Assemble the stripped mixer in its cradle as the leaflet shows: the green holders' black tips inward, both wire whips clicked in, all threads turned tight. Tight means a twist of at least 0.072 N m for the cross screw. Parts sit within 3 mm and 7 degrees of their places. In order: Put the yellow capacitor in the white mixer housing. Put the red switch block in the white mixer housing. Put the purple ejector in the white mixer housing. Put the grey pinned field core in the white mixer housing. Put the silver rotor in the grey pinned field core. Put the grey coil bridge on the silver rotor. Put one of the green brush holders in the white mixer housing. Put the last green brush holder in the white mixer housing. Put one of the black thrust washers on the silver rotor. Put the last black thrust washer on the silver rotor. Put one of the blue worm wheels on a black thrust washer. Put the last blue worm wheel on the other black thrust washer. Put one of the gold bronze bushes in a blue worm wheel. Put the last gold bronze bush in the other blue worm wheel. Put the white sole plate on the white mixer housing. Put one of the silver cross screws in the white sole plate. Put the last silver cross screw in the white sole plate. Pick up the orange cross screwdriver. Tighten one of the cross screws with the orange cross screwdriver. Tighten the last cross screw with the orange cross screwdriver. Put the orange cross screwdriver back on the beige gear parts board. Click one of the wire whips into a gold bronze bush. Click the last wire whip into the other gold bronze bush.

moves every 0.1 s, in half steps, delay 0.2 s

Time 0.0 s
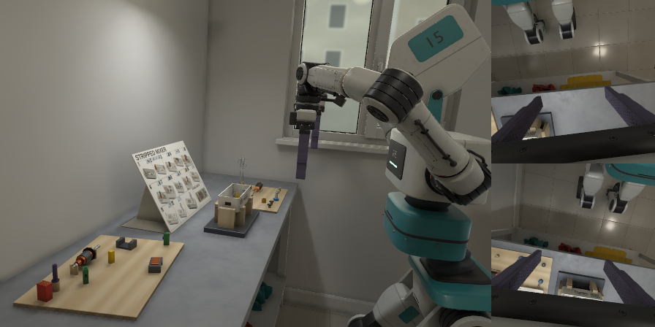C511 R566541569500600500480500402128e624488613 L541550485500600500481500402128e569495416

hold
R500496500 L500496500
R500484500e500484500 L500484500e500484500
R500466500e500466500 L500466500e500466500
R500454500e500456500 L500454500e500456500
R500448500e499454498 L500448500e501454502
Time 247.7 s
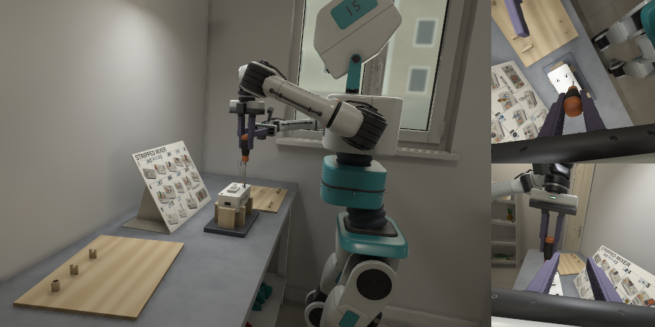C511 R501538604450506413413499550055e609524667 L503548569503600501574498433029e507488494

L499506503501616502500
L499506503503616501500
L501508502503616501500
L501506502503616501500
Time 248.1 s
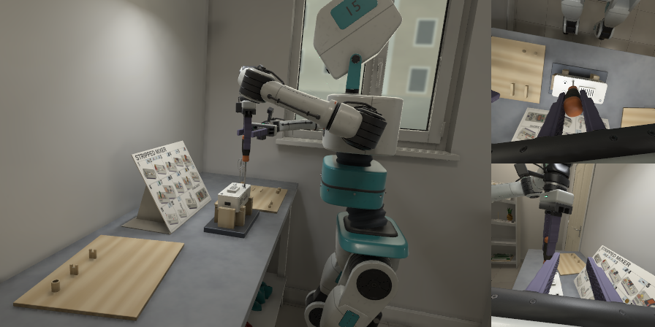C511 R501538605450506413413499550055e609524667 L503548569502600498497498400029e507491496

L503506501501608502500
L501506502501568502500
L498506501502526499500
L498506501502506499500
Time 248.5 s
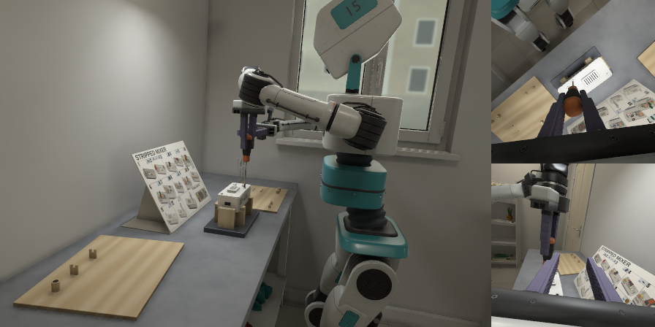C511 R501538604450506413413499550055e609524667 L504548569500600497426498432029e506494497

hold
hold
L500496500
L501486497502492499500
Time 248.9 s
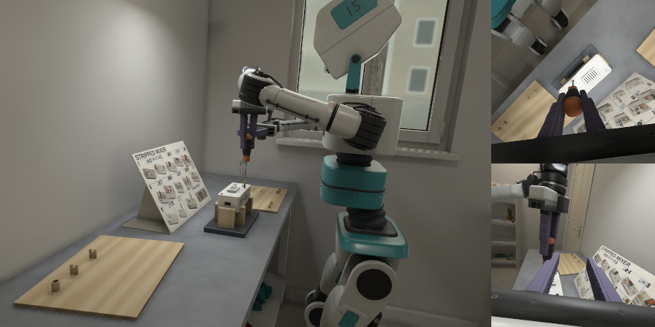C511 R501538604450506413413499550055e609524667 L504548569500600498423499436029e506494497

L501484497500452500500e504482494
L500492500500410500500e506480498
L499498503500390500500
L496500501500386500500
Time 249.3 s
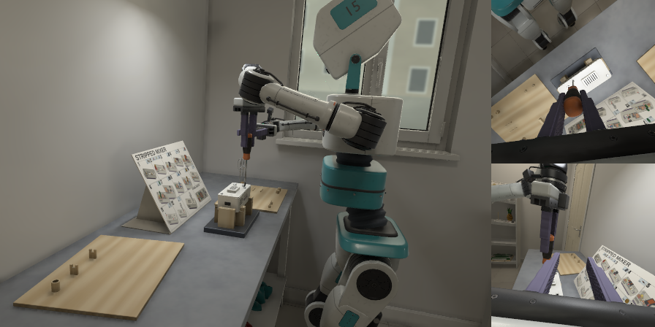C511 R501538604451506413413500550055e609524667 L504546569501600498441499419029e506492496

L496500501500386500500
L496500501499386498500
L496498499500386500500
L497498499500386500500
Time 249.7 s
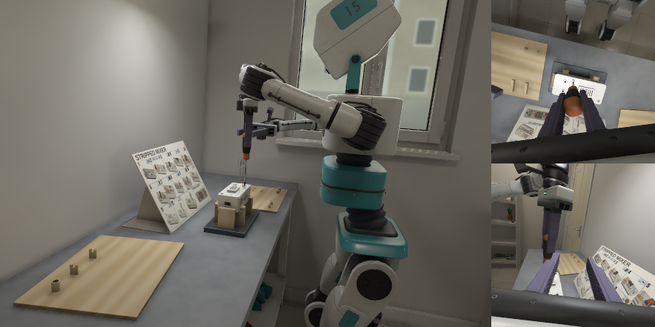C511 R501538604450506413413500550055e609524667 L503546569502600499523499403029e507490496

L497500497500386500500e505480488
L497500497502386499500
L499500498500386500500
L499500498500386500500
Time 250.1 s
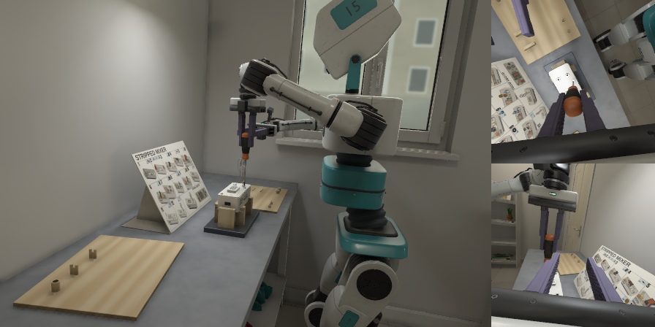C511 R501538605450506413413500550055e609524667 L502546569502600501589499455029e508486494

L499498498500386500500e512472492
L501498496500384500500
L501500496500384500500
L501500496499386498500
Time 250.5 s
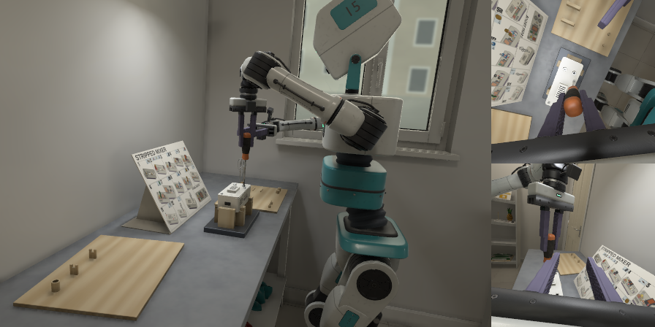C511 R501538605450506413413500550055e609524667 L502546568501600502592499539029e510481492

L501498497499386498500
L504498499500386500500
L504500499500386500500e525466507
L504500499500386500500
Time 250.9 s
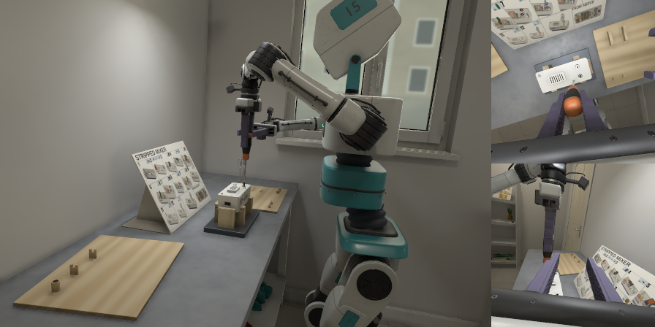C511 R501538604451506413413500550055e609524667 L503546568499600502529498596029e513476492

L504500501500386500500
L504502501499394498500
L503510501499434498500
L500518500498486501500
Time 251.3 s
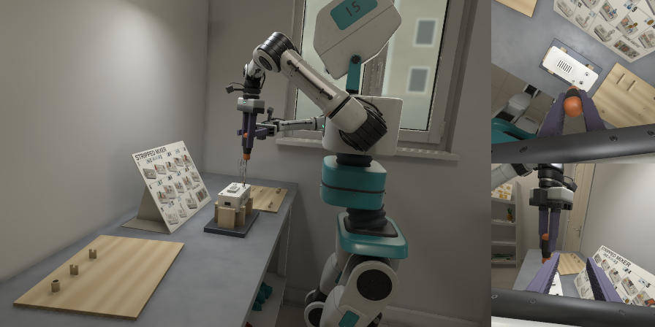C511 R501538605451506413413500550055e609524667 L504546568498600501446498584029e518469493

L497516499500546500500
L495512497500592500500
L496512499500612500500
L496512499500616500500
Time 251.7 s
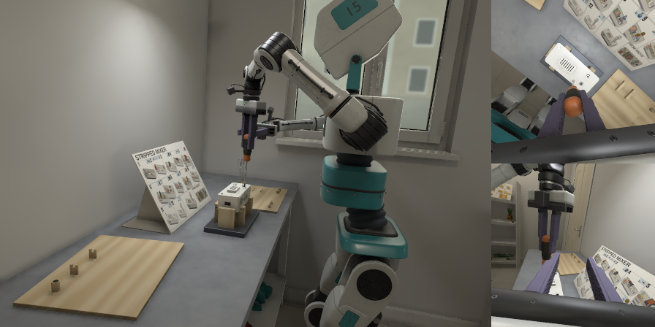C511 R501537604450506413413499550055e609524667 L504547568498600501451498587029e519469494

L496512499501616502500
L496512499500616500500e479528494
L494512502500618500500
L496512501500618500500
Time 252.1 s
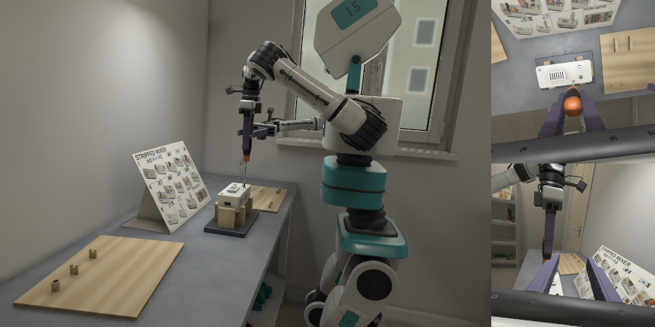C511 R501538604450506413413499550055e609524667 L503547568499600502534498594029e513475492

L497512503500616500500
L497512503500616500500
L499512503500616500500
L499512503501618502500
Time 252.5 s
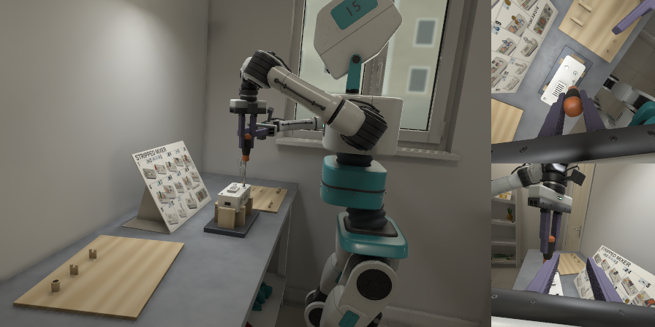C511 R501538604450506413413499550055e609524667 L502547568501600502594498535029e510481492

L501512502500618500500
L499512503500616500500e494520506
L500512500500616500500
L502512499501618502500
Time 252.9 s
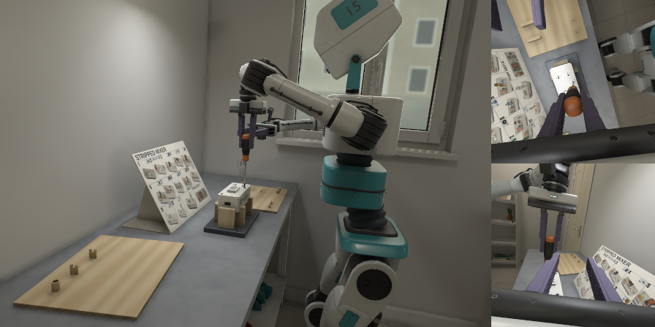C511 R501538604450506413413499550055e609524667 L503547569502600501587499451029e508486494

L502512499501618502500
L502512499498616501500
L500512500498616501500
L501512497500616500500
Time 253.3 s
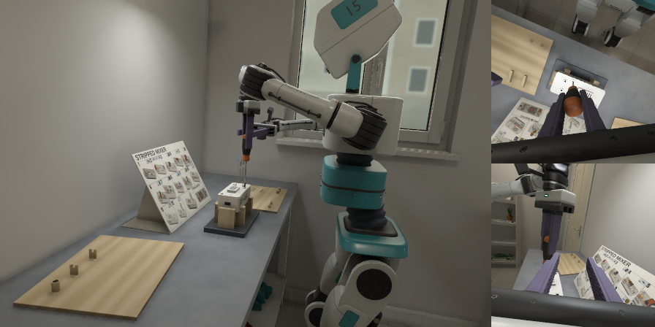C511 R501538604450506413413499550055e609524667 L504547569502600500518500402029e507490495

L501512497500616500500
L501512497500610500500
L499512498500570500500
L499512498500526500500
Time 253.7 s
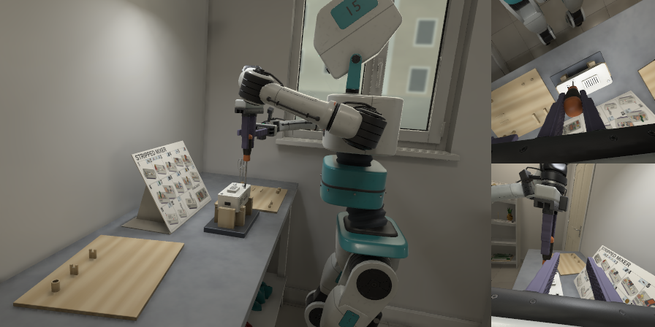C511 R501538604450506413413499550055e609524667 L504547569501600499438499422029e506493496

hold
hold
L496498501
L496486501499492498500
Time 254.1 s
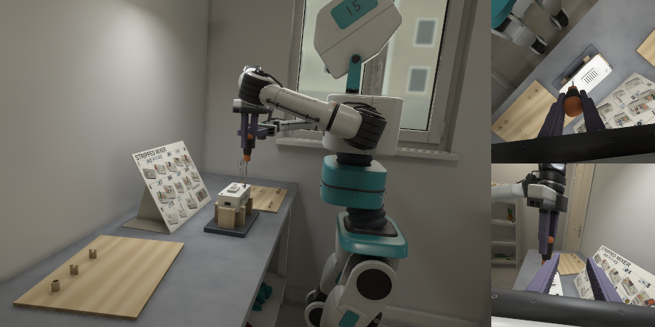C511 R501538604450506413413499550055e609524667 L504547569500600499423499436029e506494496

L497484503500452500500
L499492503500410500500e507480502
L497498503500390500500
L494498502500386500500
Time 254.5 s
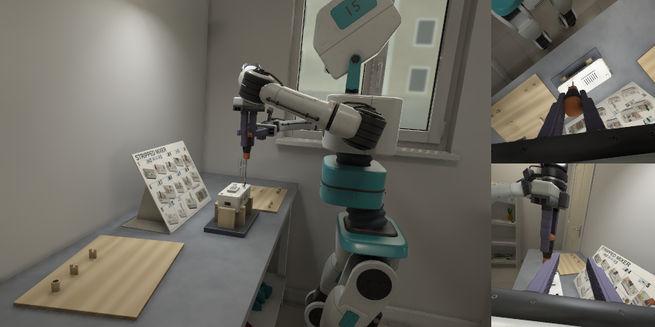C511 R501538605450506413413500550055e609524667 L504545569501600498442499419029e506493497

L496500499500386500500
L497500499500386500500
L497500499500386500500
L497500499499386498500
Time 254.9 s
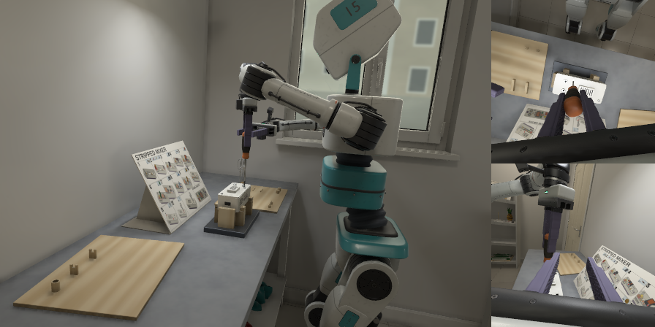C511 R501538605450506413413499550055e609524667 L503545569502600499524499403029e508489496

L497500497500386500500e505478490
L497498499500386500500
L499498498502386499500
L499500496500386500500
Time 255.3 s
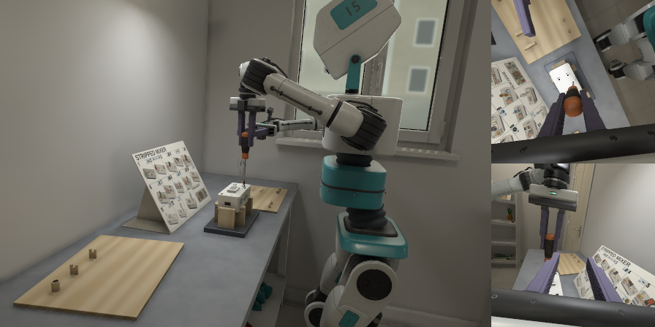C511 R501538605450506413413500550055e609524667 L502545569502600501589499455029e508486494

L501500496500386500500
L501500497500386500500e513472494
L501500496500386500500
L501498497499386498500
